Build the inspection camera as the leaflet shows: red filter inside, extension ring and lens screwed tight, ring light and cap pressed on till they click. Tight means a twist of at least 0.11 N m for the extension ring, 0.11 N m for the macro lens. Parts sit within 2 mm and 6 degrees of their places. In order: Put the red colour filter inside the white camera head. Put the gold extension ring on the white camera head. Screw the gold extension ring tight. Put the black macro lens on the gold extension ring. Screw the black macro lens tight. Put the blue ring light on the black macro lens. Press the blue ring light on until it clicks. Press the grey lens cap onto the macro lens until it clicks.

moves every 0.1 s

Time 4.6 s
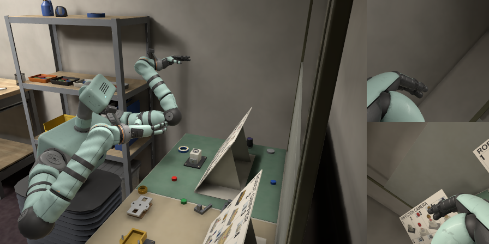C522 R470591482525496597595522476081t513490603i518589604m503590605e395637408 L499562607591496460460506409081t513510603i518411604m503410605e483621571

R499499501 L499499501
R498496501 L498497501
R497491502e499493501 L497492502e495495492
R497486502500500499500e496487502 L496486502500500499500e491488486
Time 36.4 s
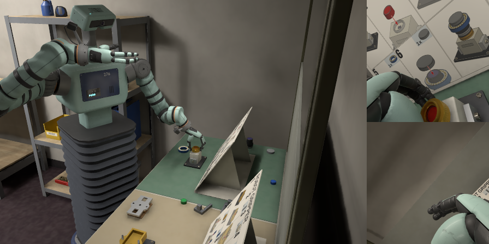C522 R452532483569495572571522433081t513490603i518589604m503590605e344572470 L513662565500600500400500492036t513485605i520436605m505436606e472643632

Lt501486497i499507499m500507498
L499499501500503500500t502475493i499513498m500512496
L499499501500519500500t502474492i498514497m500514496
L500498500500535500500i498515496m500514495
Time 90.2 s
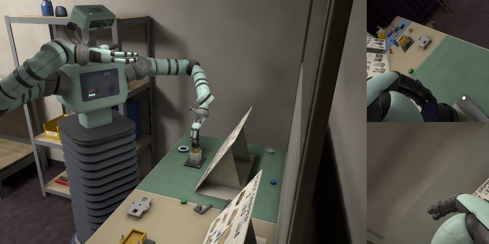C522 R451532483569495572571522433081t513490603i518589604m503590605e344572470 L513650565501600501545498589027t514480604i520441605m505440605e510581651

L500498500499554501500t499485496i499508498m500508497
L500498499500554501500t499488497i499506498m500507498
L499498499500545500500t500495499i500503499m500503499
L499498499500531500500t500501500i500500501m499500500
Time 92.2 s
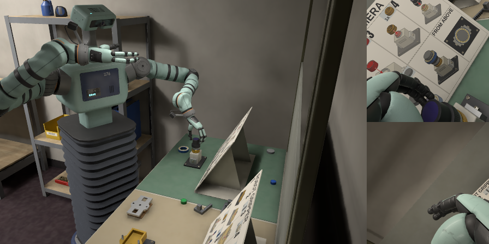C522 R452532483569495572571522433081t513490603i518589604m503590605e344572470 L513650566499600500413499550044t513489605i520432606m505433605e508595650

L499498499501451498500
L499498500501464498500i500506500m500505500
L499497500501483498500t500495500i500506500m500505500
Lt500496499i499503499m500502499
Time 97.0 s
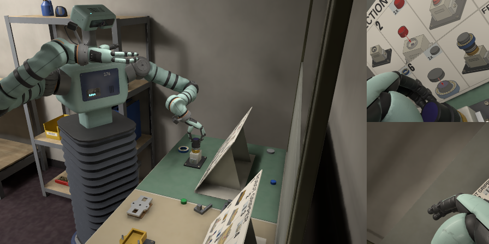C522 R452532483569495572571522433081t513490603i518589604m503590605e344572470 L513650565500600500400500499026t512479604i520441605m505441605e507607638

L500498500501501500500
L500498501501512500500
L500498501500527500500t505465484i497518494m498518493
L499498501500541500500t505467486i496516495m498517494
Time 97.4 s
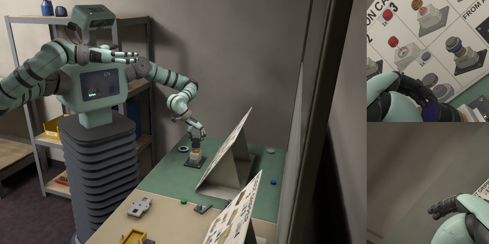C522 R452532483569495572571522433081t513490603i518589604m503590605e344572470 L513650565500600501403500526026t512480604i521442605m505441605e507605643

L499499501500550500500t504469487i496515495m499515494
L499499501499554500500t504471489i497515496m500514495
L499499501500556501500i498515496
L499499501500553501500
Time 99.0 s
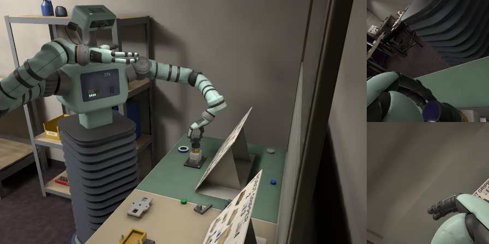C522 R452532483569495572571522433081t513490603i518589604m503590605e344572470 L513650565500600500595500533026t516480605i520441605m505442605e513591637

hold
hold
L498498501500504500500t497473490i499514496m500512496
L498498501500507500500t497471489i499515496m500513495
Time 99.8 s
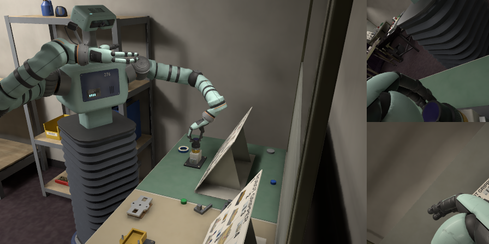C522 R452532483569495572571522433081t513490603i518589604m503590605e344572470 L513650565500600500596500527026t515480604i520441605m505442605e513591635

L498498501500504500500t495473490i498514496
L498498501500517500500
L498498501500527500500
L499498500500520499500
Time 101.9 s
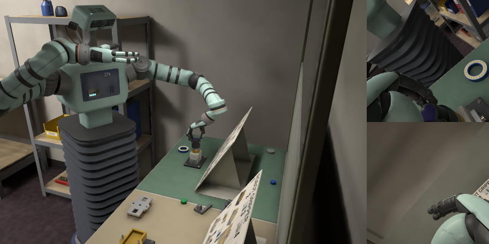C522 R452532484569496572571522433081t513490603i518589604m503590605e344572470 L513650566500600500598500480023t517478604i521444604m506440605e514592625

Lt493479492i499507498m500512496
Lt496493499i499503500m500504499
Lt500501500i499500500m500499500
Lt499501500i499499500
Lt498502500i500499500m500498500
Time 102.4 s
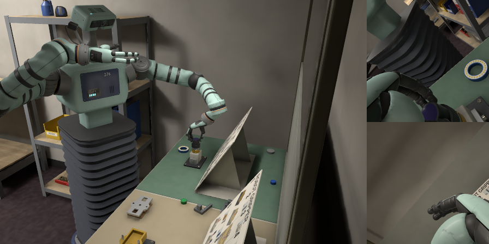C522 R452532483569495572571522433081t513490603i518589604m503590605e344572470 L513650566500600500598500479027t519480604i521441605m506438606e514592625

Lt497502500i500499500m500498500
Lt497506500i500495500m500495500
Lt496507500i499493500m500497500
Lt496505500m500499500
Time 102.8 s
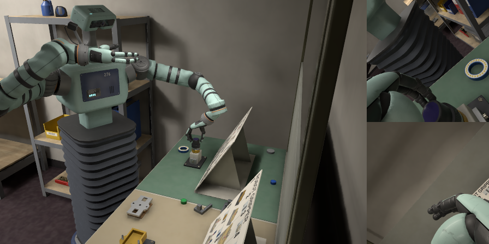C522 R452532483569495572571522433081t513490603i518589604m503590605e344572470 L513650565500600500598500478037t516485604i521436605m506434606e514592624

Lt497501500i499498500
L499497501t498502500i499498500m500498500
L498489502499498500500t499507500i500493500m500492499
L498482503499495500500t499513500i500488500m500487499
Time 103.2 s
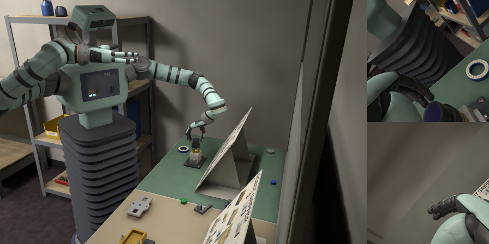C522 R452532483569495572571522433081t513490603i518589604m503590605e344572470 L513648565500600499598500480045t513489604i520432605m506432605e514591626

L496487510499488500500t500516500i500485500m500484500
L492496516498480500500t500512500i500489500
L492501517498475500500
L493502516498474501500i500498500
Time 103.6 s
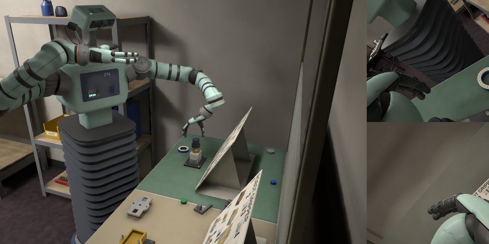C522 R452532483569495572571522433081t513490603i518589604m503590605e344572470 L510646570501600497600499507076t513505604i520417605m506417605e513588638

L494503514498473501500
L494504513498472500500
L494504512499473500500
L494504511500473500500
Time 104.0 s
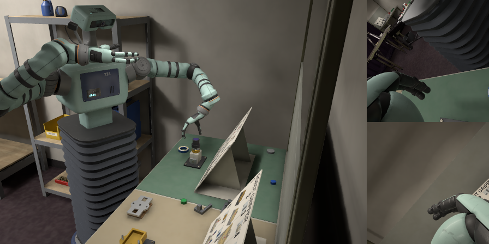C522 R452532483569495572571522433081t513490603i518589604m503590605e344572470 L508648576503600496589499546077t513505604i520416605m506416605e509584653

L495504510500473500500
L495503510500473501500
L495503510500473501500
L495503509501473502500
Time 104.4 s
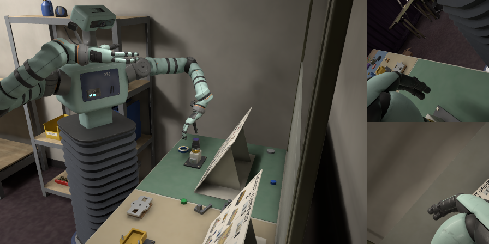C522 R452532483569495572571522433081t513490603i518589604m503590605e344572470 L506650580503600498562499578077t513505604i520416605m506416605e505577662

L495503509501473503500
L496504509501473503500
L496504508501473503500
L495504508501473504500
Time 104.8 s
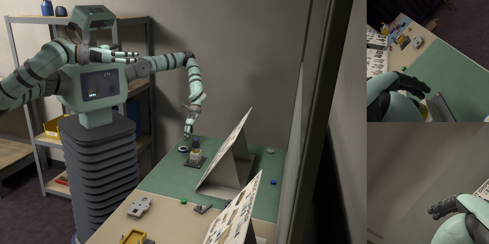C522 R452532483569495572571522433081t513490603i518589604m503590605e344572470 L505652584499600501525499597077t513505604i520416605m506416605e502570666

L496503509500473505500
L496503509500473505500
L496504509499473506500
L496504509498472507500
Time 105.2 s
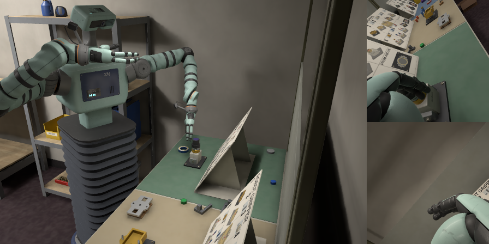C522 R452532483569495572571522433081t513490603i518589604m503590605e344572470 L503654588490600498484500599077t513505604i520416605m506416605e500565668

L496504509498472507500
L497505509497473507500
L496505509496473507500
L496505510495472506500
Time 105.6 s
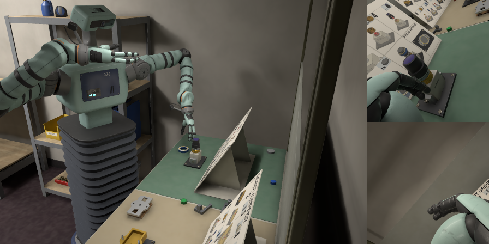C522 R452532483569495572571522433081t513490603i518589604m503590605e344572470 L502657591481598488446500584077t513505604i520416605m506416605e496569675

L496505510494472506500
L496506511493472506500
L495506511492472506500
L495507511491472505500e462542524
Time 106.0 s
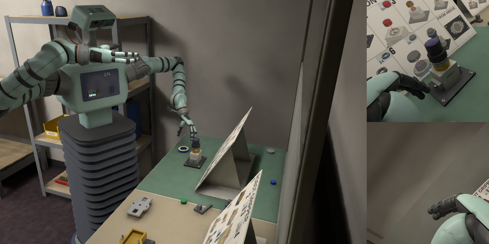C522 R452532483569495572571522433081t513490603i518589604m503590605e344572470 L500660595481593470416500554077t513505604i520416605m506416605e484584686

L494508511491473504500e456545519
L493509510491473503500e449548516
L493510510490473502500
L492511510490474501500
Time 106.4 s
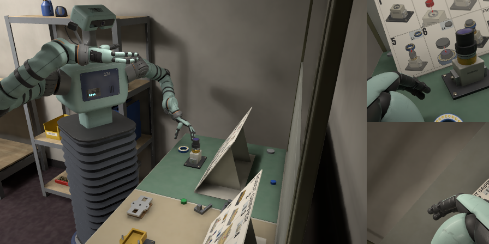C522 R452532483569495572571522433081t513490603i518589604m503590605e344572470 L498664599493587451401500515077t513505604i520416605m506416605e462604693

L493512508492475500500
L494512506493478499500
L496512502495483499500
L498510499497487499500e473522485
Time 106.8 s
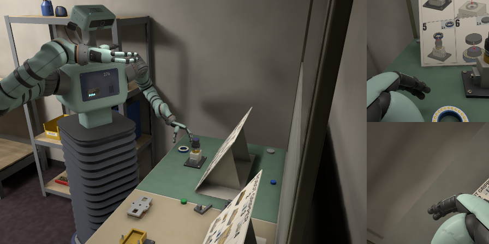C522 R451532483569495572571522433081t513490603i518589604m503590605e344572470 L497669601511581442402500482077t513505604i520416605m506416605e438620689

L499505498498493500500
L499501499
hold
hold
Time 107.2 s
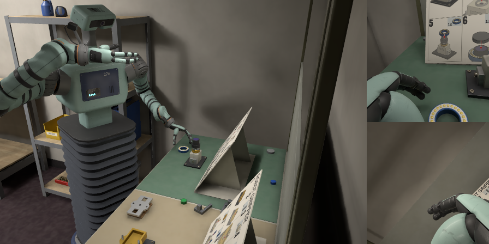C522 R452532483569495572571522433081t513490603i518589604m503590605e344572470 L496671601515580442403500476077t513505604i520416605m506416605e435623686

hold
Lt500501500i499499500m499505500
Lt500502500i496497500m498524494
Lt500504499i494496499m499542476
Lt500504499i494497499m500539464
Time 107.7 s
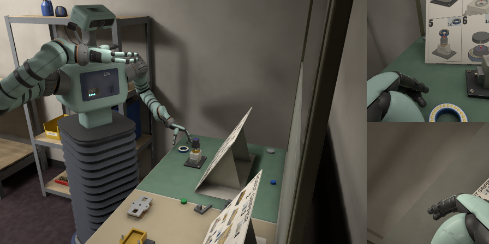C522 R452532483569495572571522433081t513490603i518589604m503590605e344572470 L496671601514580442403500476068t513508604i517413605m503442598e435623686

Li496498499m502521468
Lm501507482
Lm500502493
Lm500501495
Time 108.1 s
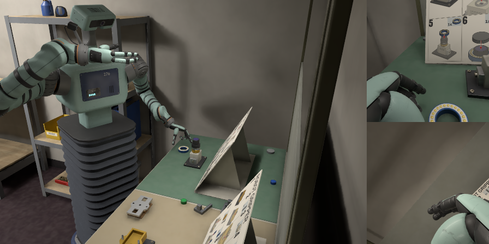C522 R452532483569495572571522433081t513490603i518589604m503590605e344572470 L496671601514580442403500476060t512510603i513411604m505464566e435623686

L500500500t500498501i500502501
L501504498t500496501i500504501
L501508495t500495501i500504501
L501510493t500495501i500505501
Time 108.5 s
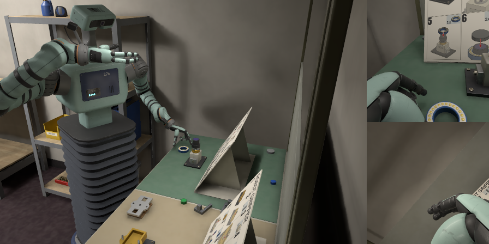C522 R452532483569495572571522433081t513490603i518589604m503590605e344572470 L497673599514580442403500476055t512507604i513415605m505464562e436625685

L501509492
L500507494t500497500
L501504496t500498501i500505501
L501502498t500501499i500501500
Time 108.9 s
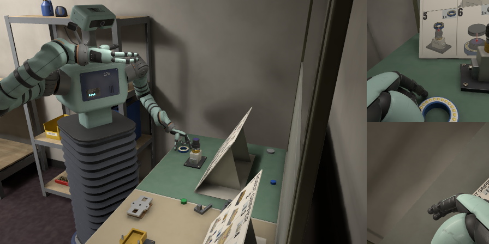C522 R452532483569495572571522433081t513490603i518589604m503590605e344572470 L498677596515580442403500476049t513503605i513419606m505464562e436628682

L500502499t500501500i500502500
Lt500495501i500506501m500500498
Lt500497500i500503500m500499500
Lt500492499i500507499
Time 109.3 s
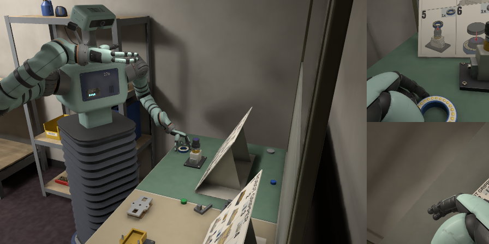C522 R452532483569495572571522433081t513490603i518589604m503590605e344572470 L498678596514580442403500476045t513501606i513424606m505464561e436629681

Lt500493499i500506499m500500501
Lt500492499i500502499
Lt500498500i500502500
Li500504500
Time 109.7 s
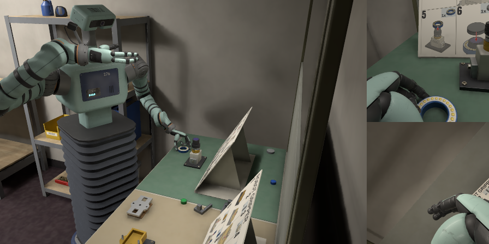C522 R452532483569495572571522433081t513490603i518589604m503590605e344572470 L498678596514580442403500476036t513494605i513428605m505464562e436629681

Lt500494500i501511500m500500498
Lt500486500i501516499m500500497
L500497500t500484499i501516498
L501489499t500482499i501516498m500500497
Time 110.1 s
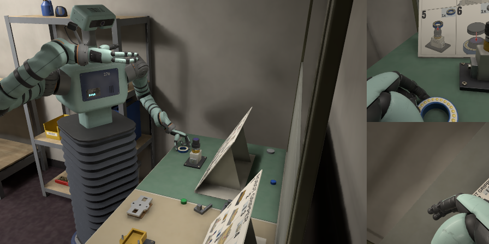C522 R452532483569495572571522433081t513490603i518589604m503590605e344572470 L498678596514580442403500476035t513495605i513431605m505463560e436629681

L505479498e510497503
L515469492500501500500m500500497e523498501
L525462485500503499500e535501495
L529457480500504499500e543502490
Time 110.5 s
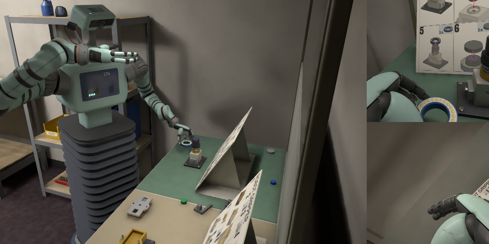C522 R451532483569495572571522433081t513490603i518589604m503590605e344572470 L504666592514580441402500478034t512494605i513431605m505463557e445629681

L527454478500505500500m501500498e546501487
L514455481500505500500e536499488
L500459486500505500500e525498491
L495468488500504500500t502482499m500499498e519499491
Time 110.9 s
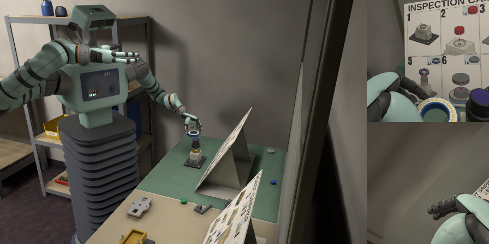C522 R452532483569495572571522433081t513490603i518589604m503590605e344572470 L511647584509580441401500485034t512494605i513431605m506463555e461628676

L496479488500503499500e516502489
L501489488500502499500e513504488
L506497489500501500500
L505499493499501501500
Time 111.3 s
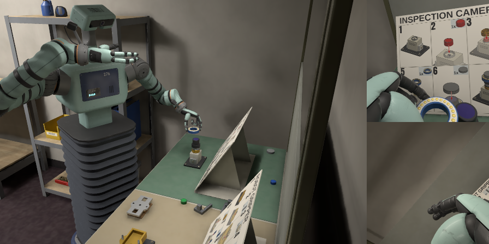C522 R451532483569495572571522433081t513490603i518589604m503590605e344572470 L511642578508580441401501488035t513494605i513431605m506462553e467630671

hold
hold
hold
hold
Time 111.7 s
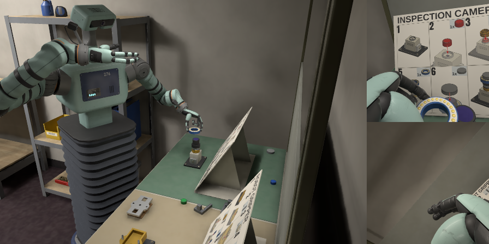C522 R452532483569495572571522433081t513490603i518589604m503590605e344572470 L512642578507580440401500489035t513494605i513431605m506462553e468630671

hold
L500501491496500499500
L502504483492500499500
L502505481490500499500
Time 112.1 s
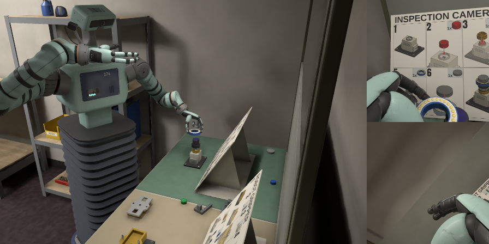C522 R452532483569495572571522433081t513490603i518589604m503590605e344572470 L512643574507576436401500489035t513494605i513431605m506462553e467632668

L501505483491500499500
L501503488493500499500
L500502493495500499500
L500502496
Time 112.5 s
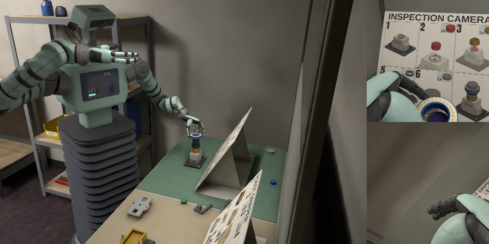C522 R452532483569495572571522433081t513490603i518589604m503590605e344572470 L513645567508569428401500489035t513494605i513431605m506462553e464635665

L500502498
L500501499
L500501499
L499501499503500500500
